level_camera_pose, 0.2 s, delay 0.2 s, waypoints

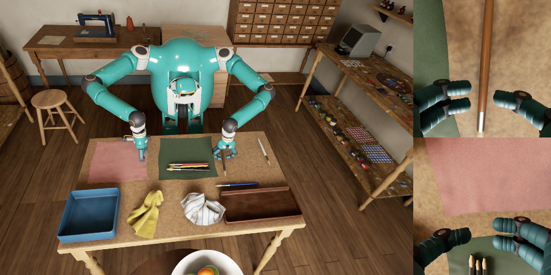R -250 914 806, 0 100 0, -13 0 99, 24, tips 0 -21 130, 12 20 131, -12 20 131. L 159 977 869, -1 100 -1, 100 2 5, 25, tips 0 21 129, 12 -20 130, -12 -20 130. Base. Camera 1000, 5 69 72, 100 -7 0
R438729451500600500487500599024t500500500i500500500m500500500 L540744467499600499600502505025t500500500i500500500m500500500 B500500500

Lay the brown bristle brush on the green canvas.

R438729451501600500489500599024 L540745467499600499600501505025t500499500 B499500500
